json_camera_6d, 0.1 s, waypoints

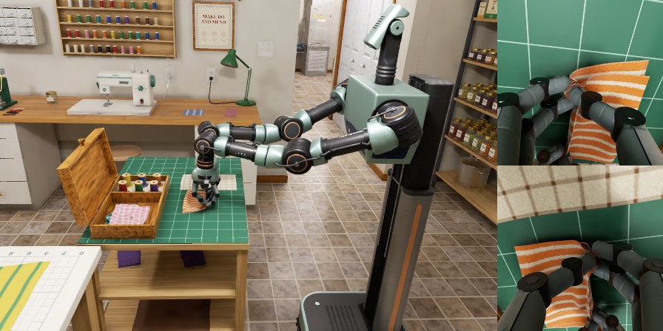R -171 93 1528, -9 93 36, 100 10 -1, 0, tips 0 7 141, 12 20 144, -12 18 146. L -166 135 1432, -9 90 42, -99 -3 -15, 0, tips 0 -3 143, 12 -18 144, -12 -12 147. Base. Camera 1582, 3 -92 -40
{"right": {"position": [-0.171, 0.093, 1.528], "rotation": [0.042, -0.362, 0.931, 0.995, 0.097, -0.006], "gripper": 0.000, "thumb": [0.000, 0.007, 0.141], "index": [0.012, 0.020, 0.144], "middle": [-0.012, 0.018, 0.146]}, "left": {"position": [-0.166, 0.135, 1.432], "rotation": [0.123, 0.429, -0.895, -0.988, -0.031, -0.151], "gripper": 0.000, "thumb": [0.000, -0.003, 0.143], "index": [0.012, -0.018, 0.144], "middle": [-0.012, -0.012, 0.147]}, "base": [0.000, 0.000, 0.000]}

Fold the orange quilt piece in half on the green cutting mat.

{"right": {"position": [-0.161, 0.099, 1.531], "rotation": [0.044, -0.373, 0.927, 0.998, 0.060, -0.023], "gripper": 0.000, "thumb": [0.000, 0.011, 0.139], "index": [0.012, 0.017, 0.144], "middle": [-0.012, 0.011, 0.143]}, "left": {"position": [-0.157, 0.142, 1.435], "rotation": [0.125, 0.417, -0.900, -0.990, 0.000, -0.138], "gripper": 0.000, "thumb": [0.000, -0.012, 0.138], "index": [0.012, -0.018, 0.145], "middle": [-0.012, -0.001, 0.142]}, "base": [0.001, 0.000, 0.000]}
